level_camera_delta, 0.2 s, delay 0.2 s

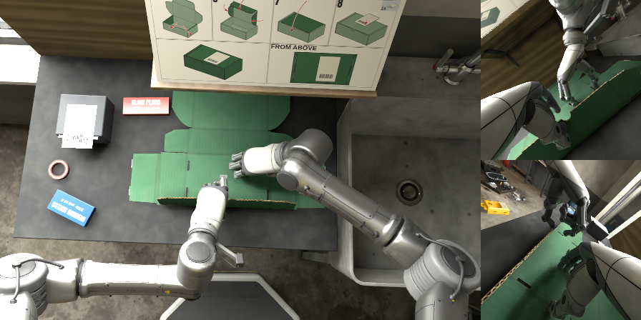R 47 1061 185, -1 100 0, -100 -1 1, 68, tips 12 8 134, 25 92 135, 7 92 135, -11 94 131. L -43 1019 115, 4 97 24, -15 25 -96, 10, tips 17 -36 120, 17 -77 123, 6 -47 80, -11 -43 72. Base. Camera 1079, 1 98 20, 100 -1 0

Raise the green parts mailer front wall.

R502508499500499498503t500500500i501505500m500501501r500500500 L501505545501500500498t500500500i499499500m500500500r500500500 B500500500
